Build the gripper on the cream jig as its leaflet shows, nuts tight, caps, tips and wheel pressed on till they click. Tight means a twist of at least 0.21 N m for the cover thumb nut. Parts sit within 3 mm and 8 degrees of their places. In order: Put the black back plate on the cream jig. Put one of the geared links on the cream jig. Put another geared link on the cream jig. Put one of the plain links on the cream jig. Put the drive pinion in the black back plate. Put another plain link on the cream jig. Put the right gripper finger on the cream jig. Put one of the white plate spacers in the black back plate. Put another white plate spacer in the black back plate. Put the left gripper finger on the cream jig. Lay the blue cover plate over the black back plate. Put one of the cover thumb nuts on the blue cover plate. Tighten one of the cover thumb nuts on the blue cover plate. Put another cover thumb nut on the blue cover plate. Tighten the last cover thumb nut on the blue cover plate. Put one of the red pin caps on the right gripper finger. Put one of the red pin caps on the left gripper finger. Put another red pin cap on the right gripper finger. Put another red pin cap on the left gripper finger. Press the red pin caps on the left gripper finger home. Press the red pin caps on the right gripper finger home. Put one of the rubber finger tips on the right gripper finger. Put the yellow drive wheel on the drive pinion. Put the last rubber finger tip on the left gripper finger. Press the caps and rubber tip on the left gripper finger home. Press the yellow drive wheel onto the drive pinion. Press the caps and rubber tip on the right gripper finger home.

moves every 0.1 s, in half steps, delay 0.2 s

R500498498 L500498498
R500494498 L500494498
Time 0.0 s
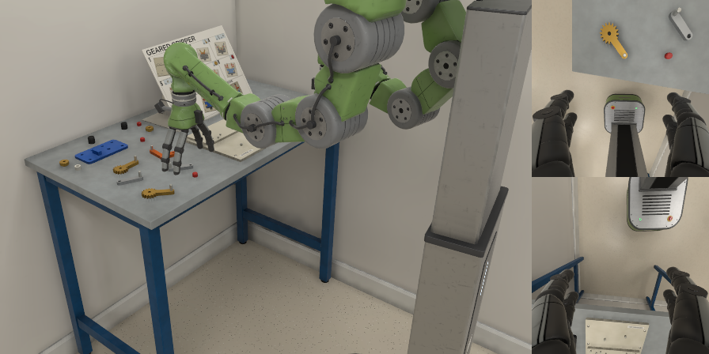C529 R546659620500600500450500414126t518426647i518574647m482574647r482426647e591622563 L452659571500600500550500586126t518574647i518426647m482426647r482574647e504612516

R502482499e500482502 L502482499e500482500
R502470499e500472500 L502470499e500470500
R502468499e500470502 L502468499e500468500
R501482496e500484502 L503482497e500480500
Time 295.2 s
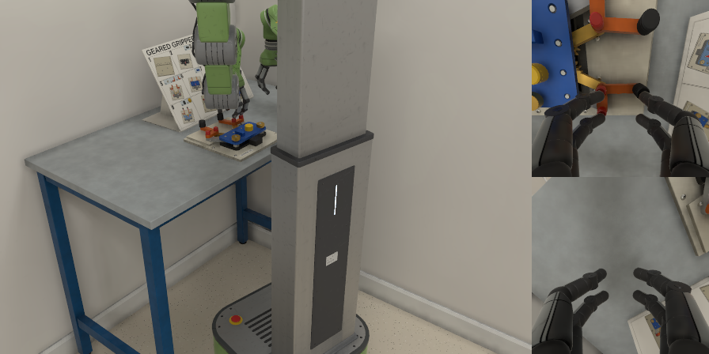C529 R508670732499600500406500467037t518474647i518526647m482526646r482474647e543616664 L472677695498600502422497562048t519534646i518470646m482470646r482532647e471633619

L504534493503500505500t499495500i500495502
L504532493508500510500t499495500m500494502
L504530493511500515500t499495500i500495502m500494502
L502528492511500515500m500494502
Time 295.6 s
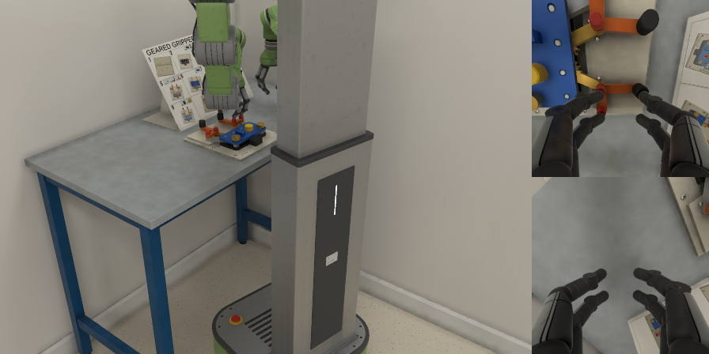C529 R508670732499600500406500467037t518474647i518526647m482526646r482474647e543617664 L472677695495600504422493562048t519533647i518469646m482469646r482532647e471633619

L499518494
L497508497i500494503m500493503
L494496499498498500500t500501500i500493503m500492503
L497484497497498495500t501503500m500492502
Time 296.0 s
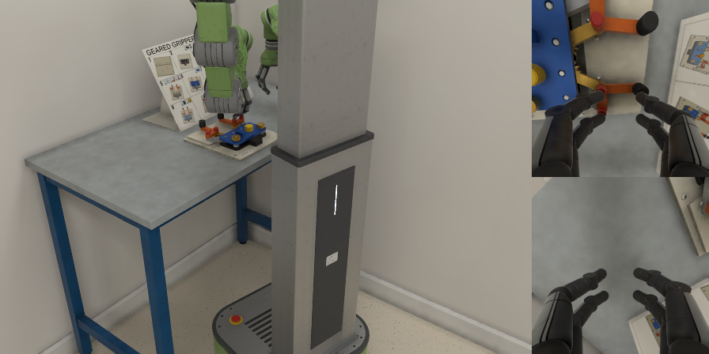C529 R509670732499600500406499467037t518474647i518526647m482526646r482474647e543617664 L473676694489599510423485562043t518528647i518470646m482470646r482532647e472634615

L499476496t501503500m500494501
L499470496500500500500i500502499m500501499
L486476488500498500500i500504498m500505498
L467482484498494500500
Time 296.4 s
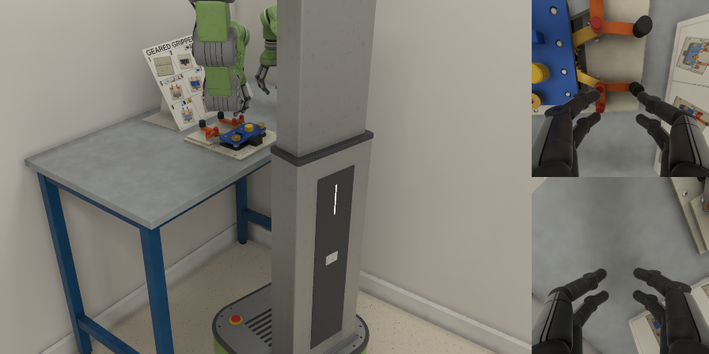C529 R508671733499600500406499467037t518474647i518526647m482526646r482474647e543617664 L472673695491599508422488561051t519531647i518464649m482462649r482532647e472633616

L436490474499484498500t500501500m500503499
L411492468497474495500
L391498457495464495500m500501500
L383498455495460495500
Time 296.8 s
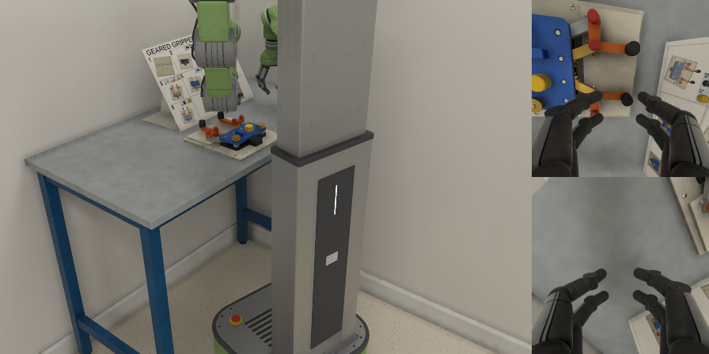C529 R508670733499600500406499467037t518474647i518526647m482526646r482474647e543616664 L463670691492599506417490555048t519532647i518468647m482467647r482532647e470633615

L382500453498458493500
L382498453498460493500
L388502454497462495500
L399502459497466495500
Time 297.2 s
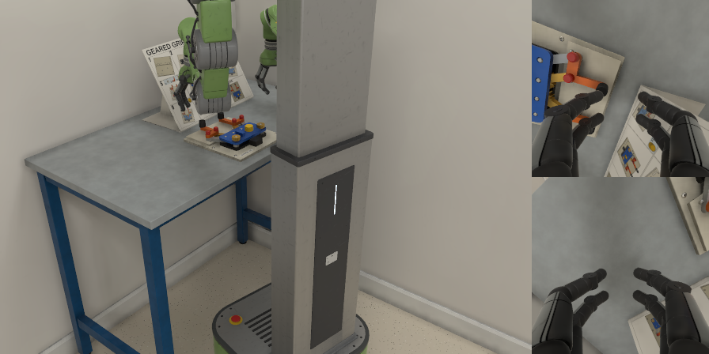C529 R508671733499600500406499467037t518474647i518526647m482526646r482474647e543616664 L439669682496600502405496530048t519532647i518468647m482468647r482532647e465633612

L421504471499476498500
L447506481500486500500
L474504488500494500500
L493500494
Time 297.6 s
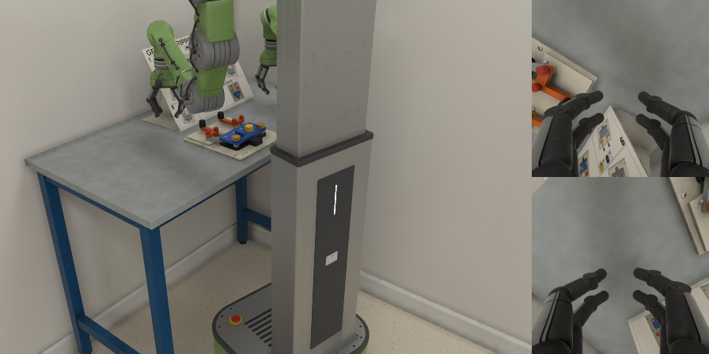C529 R508671733499600500406499467037t518474647i518526647m482526646r482474647e543616664 L420670675500600500401500510048t519532647i518468647m482468647r482532647e459632613

hold
hold
hold
hold
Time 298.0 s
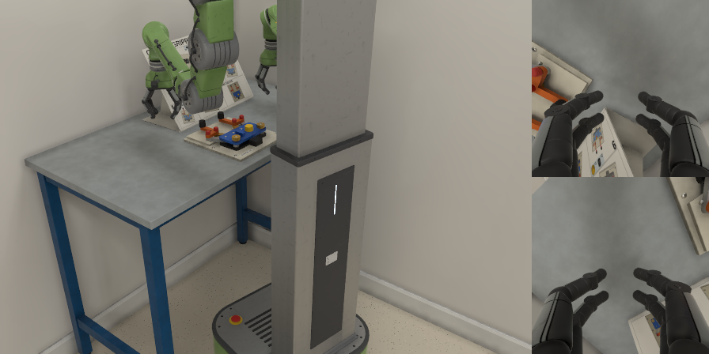C529 R508671733499600500406499467037t518474647i518526647m482526646r482474647e543616664 L418670675500600500400500509048t519532647i518468647m482468647r482532647e458632613

hold
hold
hold
hold
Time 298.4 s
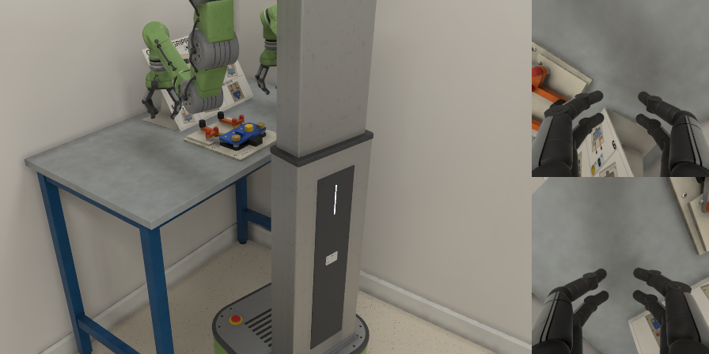C529 R508671733499600500406499467037t518474647i518526647m482526646r482474647e543616664 L418670675500600500400500509048t519532647i518468647m482468647r482532647e458632613

hold
hold
hold
hold
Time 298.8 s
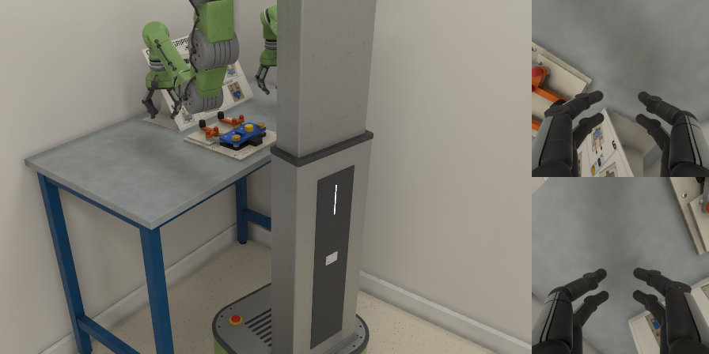C529 R508671733499600500406499467037t518474647i518526647m482526646r482474647e543616664 L418670675500600500400500509048t519532647i518468647m482468647r482532647e458632613

done
